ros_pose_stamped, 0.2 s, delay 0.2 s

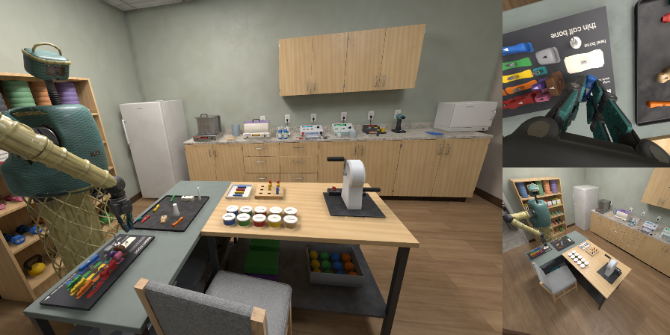R 521 -257 115, 1 1 -100, 50 87 1, 14. Base. Camera 1313 -1060 712, -16 93 -33, 99 15 -6
pose: {position: {x: 0.5214, y: -0.2572, z: 0.1154}, orientation: {x: 0.259, y: 0.966, z: 0.003, w: 0.003}}
gripper: {position: 0.0139}
base: {forward: 0.0000, left: 0.0000, turn_left: 0.000}

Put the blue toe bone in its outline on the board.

pose: {position: {x: 0.4908, y: -0.3229, z: 0.1151}, orientation: {x: 0.406, y: 0.914, z: -0.002, w: 0.003}}
gripper: {position: 0.0000}
base: {forward: -0.0001, left: 0.0000, turn_left: 0.000}
